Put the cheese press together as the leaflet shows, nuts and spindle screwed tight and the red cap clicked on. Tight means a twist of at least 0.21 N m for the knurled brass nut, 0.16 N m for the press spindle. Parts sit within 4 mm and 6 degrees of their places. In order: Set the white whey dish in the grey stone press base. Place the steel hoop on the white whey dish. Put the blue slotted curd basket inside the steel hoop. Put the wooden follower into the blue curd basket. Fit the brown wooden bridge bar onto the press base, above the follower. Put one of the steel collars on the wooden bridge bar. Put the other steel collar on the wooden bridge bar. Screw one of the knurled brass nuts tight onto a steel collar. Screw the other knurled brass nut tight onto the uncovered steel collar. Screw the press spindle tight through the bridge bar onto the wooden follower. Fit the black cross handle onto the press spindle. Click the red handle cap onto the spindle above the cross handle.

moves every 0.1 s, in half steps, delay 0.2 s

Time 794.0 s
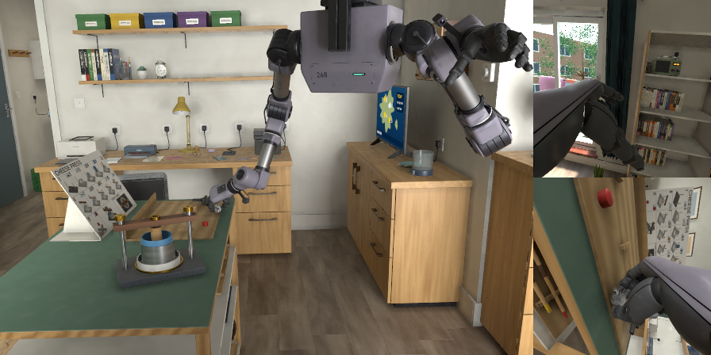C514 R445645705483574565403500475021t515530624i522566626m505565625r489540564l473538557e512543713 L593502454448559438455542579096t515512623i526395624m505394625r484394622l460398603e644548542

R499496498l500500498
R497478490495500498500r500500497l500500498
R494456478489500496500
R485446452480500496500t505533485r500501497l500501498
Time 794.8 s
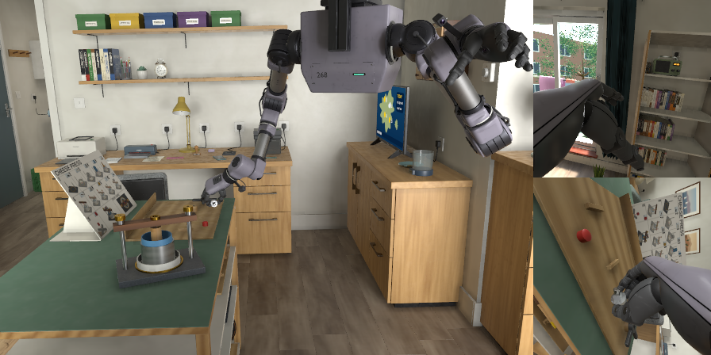C514 R442635693487584552403500475020t515530624i522566625m505565625r488541557l473539553e507535719 L593502454448559438455542579096t515512623i526395624m505394625r484394622l460398603e644548542

R473454404467502492500
R474454406467500492500
R472454402467500492500
R474456406468500493500
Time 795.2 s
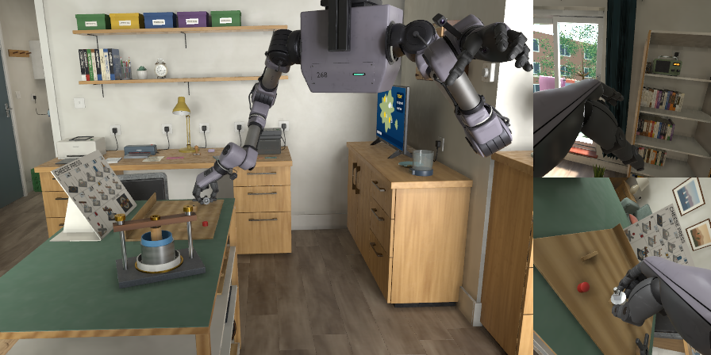C514 R437626672492595531403499477020t515530624i522566625m505565625r488542556l472540551e497530720 L593502454448559438455542579096t515512623i526395624m505394625r484394622l460398603e644548542

R474456401468502493500
R475456403468502493500
R474456401465500493500
R474458406468500493500
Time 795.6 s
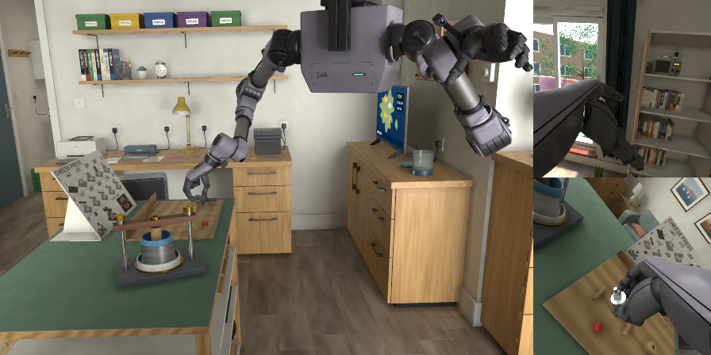C514 R432617652497600509403499478020t515530624i522566625m505565625r488542556l472540551e483524718 L593502454448559438455542579096t515512623i526395624m505394625r484394622l460398603e644548542

R474460406468500493500
R474458401466500494500
R473458404465500493500
R473460404467502492500
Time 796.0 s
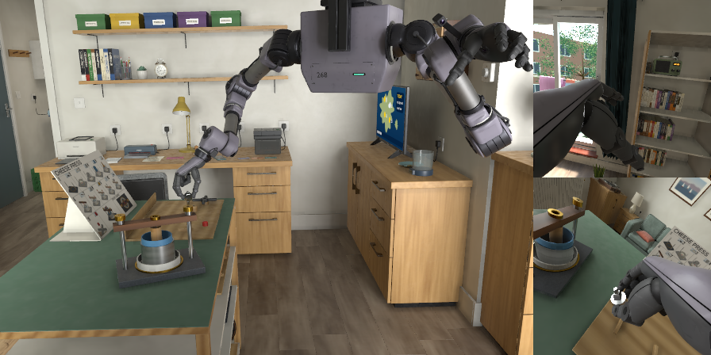C514 R428608631502599486403499478020t515530624i522566625m505565625r488542556l472540551e472522714 L593502454448559438455542578096t515512623i526395624m505394625r484394622l460398603e644548542

R473460404468502493500
R475462403466502494500
R475462403466500494500
R474462401466500494500
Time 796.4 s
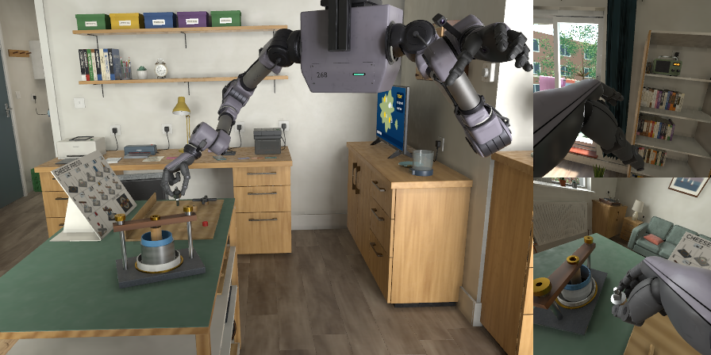C514 R422600611507593464402499479020t515530624i522566625m505565625r488542556l472540551e469528708 L593502454448559438455542578096t515512623i526395624m505394625r484394622l460398603e644548542

R473462400466502494500
R474466401466502494500
R475472403467502496500
R479492426473502495500
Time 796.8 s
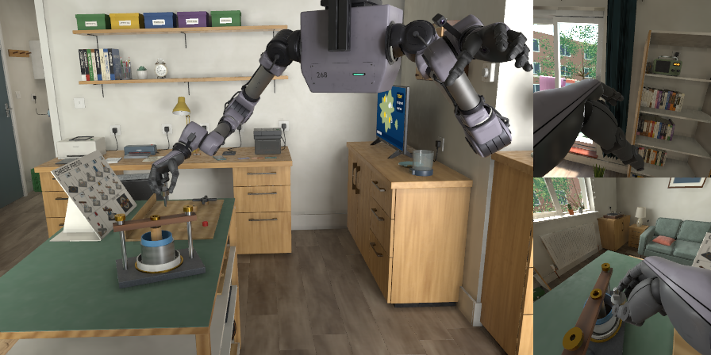C514 R417592590511581443402499480020t515530624i522566625m505565625r488542556l472540551e472542698 L593502454448559438454542578096t515512623i526395624m505394625r484394622l460398603e644548542

R487512446478502495500
R494516474
R499508494496500500500
hold
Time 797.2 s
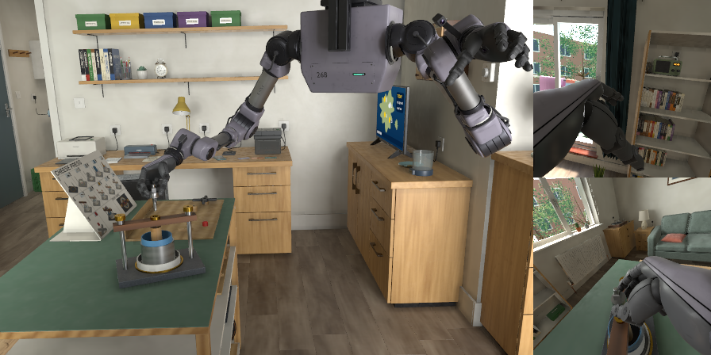C514 R414591575514569429402499480020t515530624i522566625m505565625r488542556l472540551e477555683 L593502454448559438454542578096t515512623i526395624m505394625r484394622l460398603e644548542

R499500503
R500500500
R499508494501498502500
R501520488503496501500
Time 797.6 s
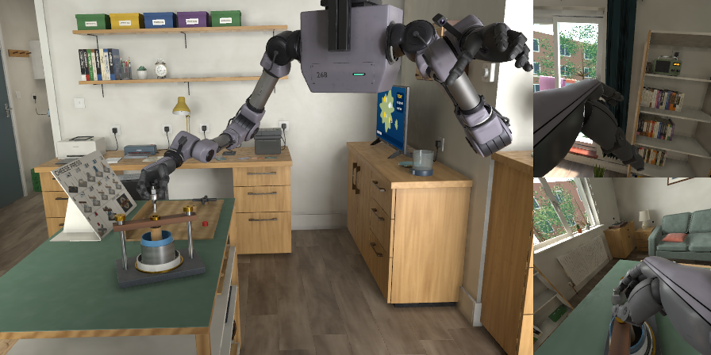C514 R414591574514568428402499480020t515530624i522566625m505565625r488542556l472540551e478556682 L593502454448559438455542579096t515512623i526395624m505394625r484394622l460398603e644548542

R501526488503496501500
R502528495
R500530500
R501532502
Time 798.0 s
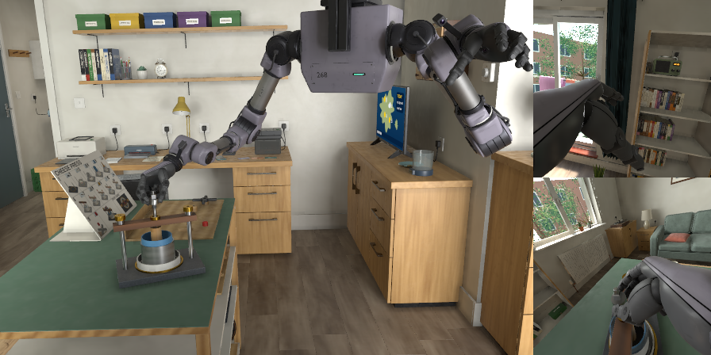C514 R414595573515569429402498478020t515530624i522566625m505565625r488542556l472540551e480558679 L593502454448559438455542579096t515512623i526395624m505394625r484394622l460398603e644548542

R499526503
R500518500
R500508500
hold
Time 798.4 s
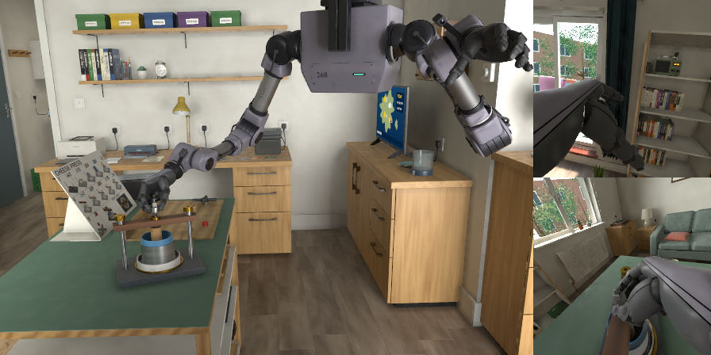C514 R414601573515569429402498478020t515530624i522566625m505565625r488542556l472540551e482560676 L593502454448559438455542579096t515512623i526395624m505394625r484394622l460398603e644548542

hold
Rt504525491i499485495m500487495r500501499
Rt501509498i500495499m500495499r500501500
R500500500t500499500i500501500m500501500r500499500
Rr500499501
Ri500501500
Rt500500499m500501500
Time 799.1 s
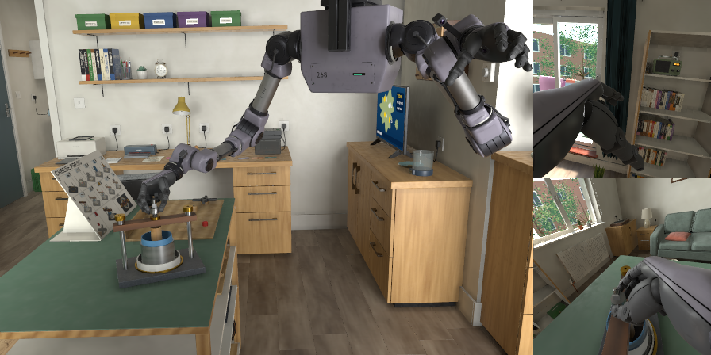C514 R414601573515569429402498478023t515529624i522567626m505566625r488543556l472540551e482561676 L593502454448559438455542579096t515512623i526395624m505394625r484394622l460398603e644548542

Rt500498500i500502500m500503500
Rt500492500i501506500m500507500r500499502l500499502
Rt500493500r500499505l500499504
Rt500496500i500502499m500503500r500498506l500499504
Rm500499500r500499506l500499505
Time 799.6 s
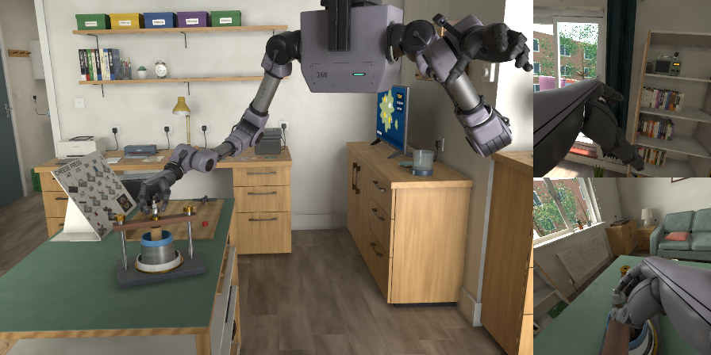C514 R414602573515569429402498478034t515523624i523572626m505572625r488541558l473539552e482561676 L593502454448559438455542579096t515512623i526395624m505394625r484394622l460398603e644548542

Ri500499500m500499500l500499504
Rr500500502l500499503
Rr500500501l500500502
R500498500503500501500r500500501
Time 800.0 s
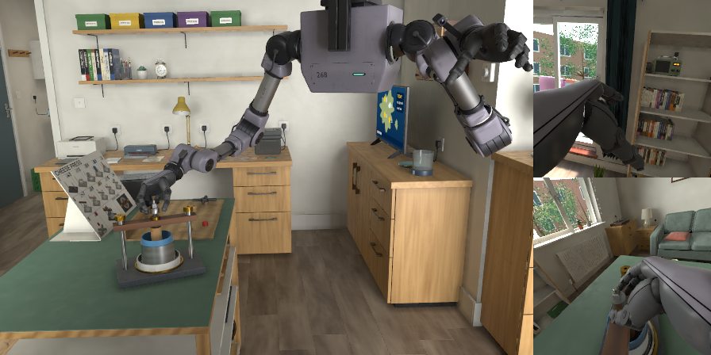C514 R414602573515569429402498478036t515521624i523573625m505572625r489540565l473538558e482561676 L593502454448559438455542579096t515512623i526395624m505394625r484394622l460398603e644548542

R501498497514500502500
R502496495527500505500
R501496493535500507500
R501496493538500508500
R501496493538500508500
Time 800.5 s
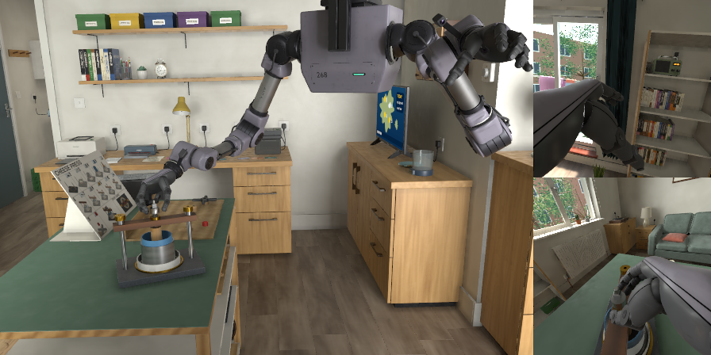C514 R414601572513576436402499478036t515521624i523573625m505572625r489540566l473538559e482561674 L593502454448559438455542579096t515512623i526395624m505394625r484394622l460398603e644548542

R503496492538500508500
R503498492539500507500
R503498492538500506500
R500498491538500506500
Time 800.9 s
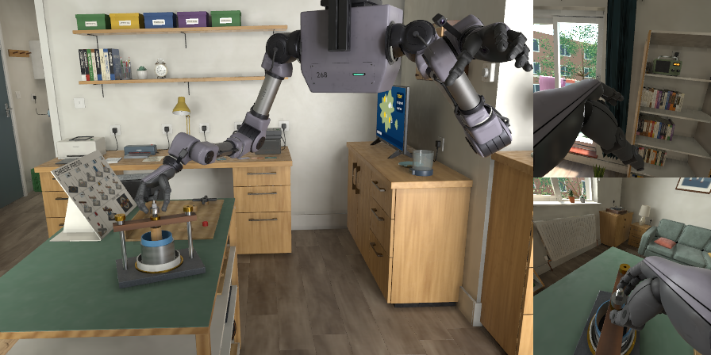C514 R414601572508590458403498478036t515521624i523573625m505572625r489540566l473538559e484565664 L593502454448559438455542578096t515512623i526395624m505394625r484394622l460398603e644548542

R501498493538500508500
R503500492538500508500
R505500491535492507500
R502500495523458506500
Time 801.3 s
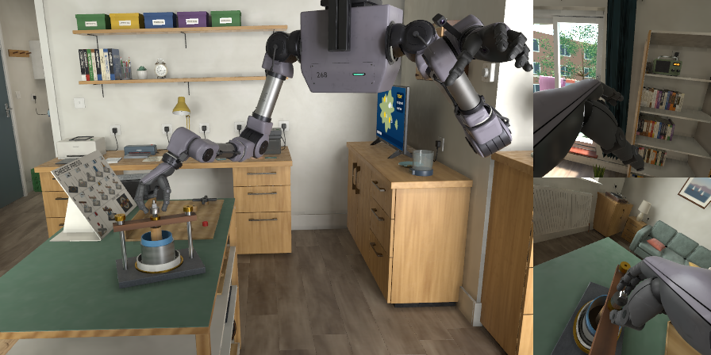C514 R414601572502599486403499477036t515521624i523573625m505572625r489540566l473538559e488567646 L593502454448559438455542578096t515512623i526395624m505394625r484394622l460398603e644548542

R500500500511418504500
R498500505503396501500
R499498503497392499500
R499498503497390499500
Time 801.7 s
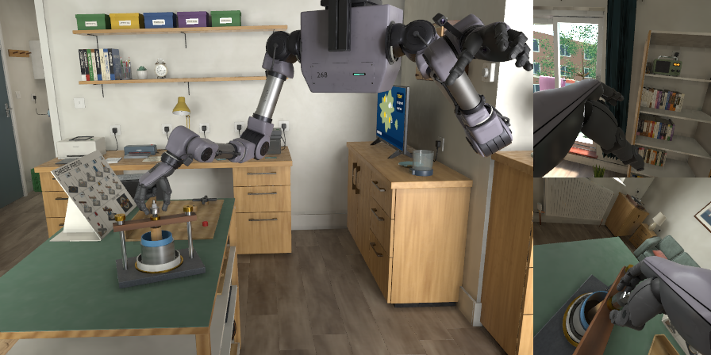C514 R415601571500600501413500451036t515521624i523573625m505572625r489540566l473538559e486567646 L593502454448559438455542579096t515512623i526395624m505394625r484394622l460398603e644548542

R500498504499392498500
R499498503498392496500
R496498502498392496500
R496498502498392496500
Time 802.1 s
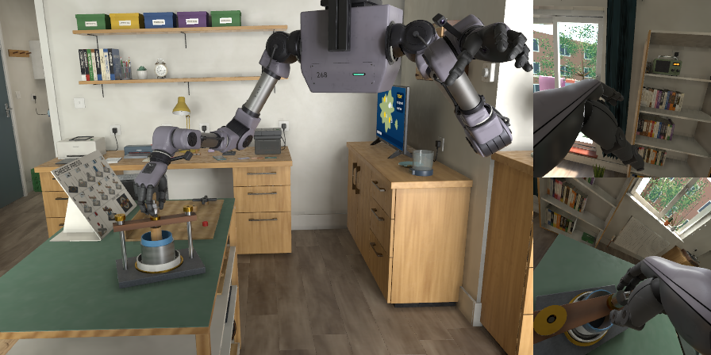C514 R415602572499600502479501402036t515521624i523573625m505572625r489540566l473538559e467557658 L593502454448559438455542579096t515512623i526395624m505394625r484394622l460398603e644548542

R497498499498390496500
R497496499498392496500
R496496500498392496500t500501500i500498500m500499500
R497498499501394497500t500505500i499494500m500495500
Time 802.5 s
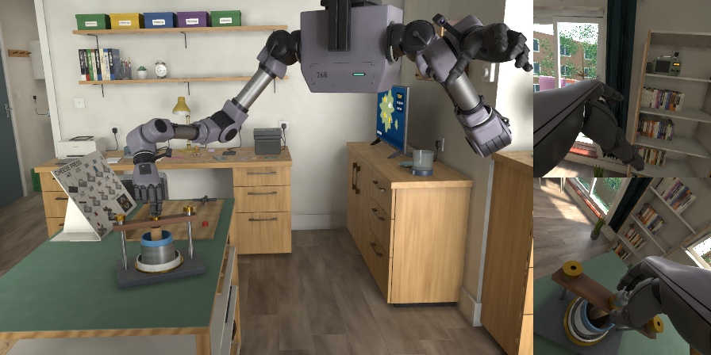C514 R414602572499600501544501410036t515521624i523573625m505572625r489540566l473538559e459551649 L593502454448559438455542578096t515512623i526395624m505394625r484394622l460398603e644548542

R499498498502400499500t500508500i499491500m500492500
R504498498502430499500t500510500i500499500m500501500
R501498502502464499500t501504499i500497499m500498499r500500499
Rt502514495i499492497m500493497r500500497l500500498
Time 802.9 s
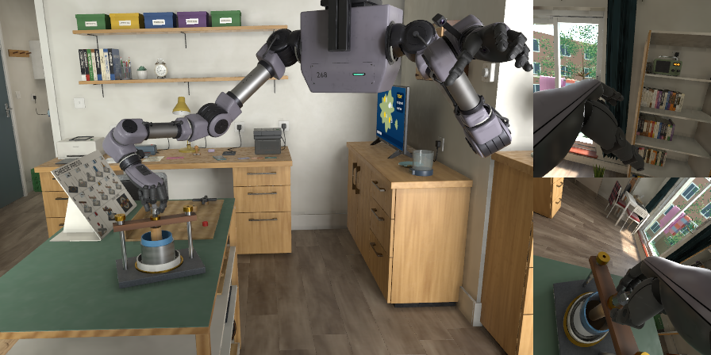C514 R414602572499600499593500463028t515525624i522568626m505569625r489540566l473538559e455541622 L593502454448559438454542578096t515512623i526395624m505394625r484394622l460398603e644548542

R500500500502502499500t502518493i499489497m500489496
Ri499490497r500500497l500500497
Rt502520493i499488497m500488496r500500497
Rt502520493m500487496r500500497l500500498
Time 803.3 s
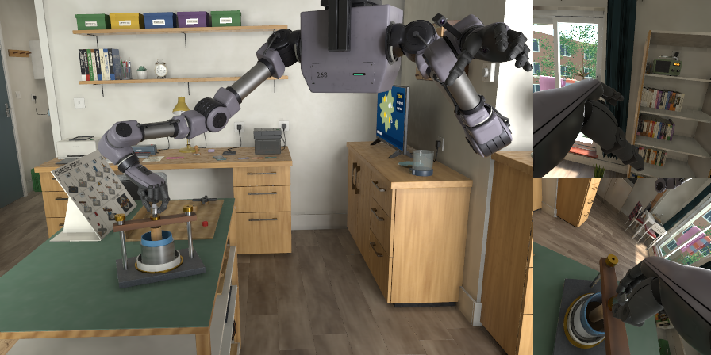C514 R414601572500600499598500478020t515531623i522565625m505568625r489540563l473538558e455537616 L593502454448559438455542578096t515512623i526395624m505394625r484394622l460398603e644548542

Rt502521493i499487497r500500497l500500498
R499500498500508500500t503523492i499487496m500486495r500501497l500500498
R497500499501544502500t503525490l500501498
R498500501501584502500t503528488i499485494m500484493r500501498l500501498
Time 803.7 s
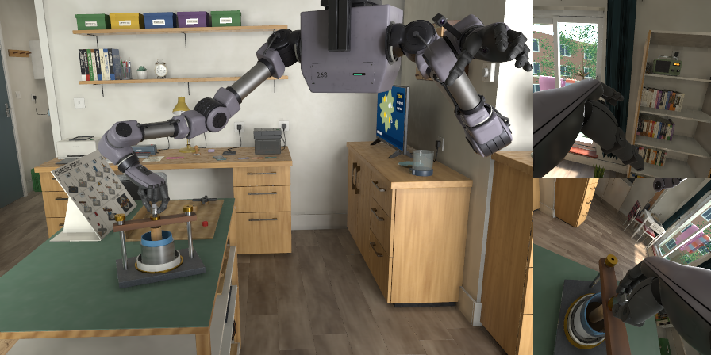C514 R414601572500600500597499477019t515531623i522564625m505567625r489540560l473538555e455537616 L593502454448559438455542579096t515512623i526395624m505394625r484394622l460398603e644548542

R500500500499608503500t502528488i499483494m500483493r500501498l500501498
R500498500498612501500l500501498
R500498500498612501500r500501499
R499498498498612501500
